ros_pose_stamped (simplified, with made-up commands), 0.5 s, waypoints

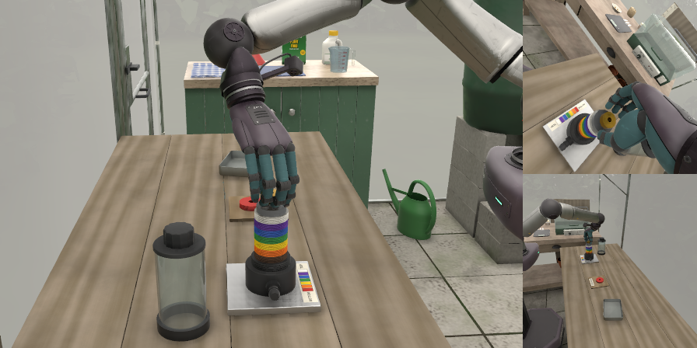R 517 202 168, 0 -1 -100, -59 81 -1, 41, tips 14 19 124, 21 75 125, 4 75 125, -13 70 122, -28 73 110. Base. Camera 424 1017 499, 13 -93 -35, -99 -13 0
pose: {position: {x: 0.5174, y: 0.2016, z: 0.1682}, orientation: {x: 0.307, y: -0.952, z: 0.006, w: 0.001}}
gripper: {position: 0.0406}
thumb: {thumb_x: 0.0143, thumb_y: 0.0192, thumb_z: 0.1241}
index: {index_x: 0.0212, index_y: 0.0749, index_z: 0.1250}
middle: {middle_x: 0.0038, middle_y: 0.0747, middle_z: 0.1249}
ring: {ring_x: -0.0126, ring_y: 0.0702, ring_z: 0.1217}
little: {little_x: -0.0280, little_y: 0.0730, little_z: 0.1096}
base: {forward: 0.0000, left: 0.0000, turn_left: 0.000}

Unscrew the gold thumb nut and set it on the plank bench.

pose: {position: {x: 0.5163, y: 0.2036, z: 0.1677}, orientation: {x: -0.330, y: -0.944, z: 0.004, w: 0.001}}
gripper: {position: 0.0383}
thumb: {thumb_x: 0.0154, thumb_y: 0.0205, thumb_z: 0.1239}
index: {index_x: 0.0207, index_y: 0.0737, index_z: 0.1253}
middle: {middle_x: 0.0038, middle_y: 0.0737, middle_z: 0.1249}
ring: {ring_x: -0.0126, ring_y: 0.0730, ring_z: 0.1217}
little: {little_x: -0.0280, little_y: 0.0757, little_z: 0.1095}
base: {forward: -0.0001, left: -0.0001, turn_left: 0.000}
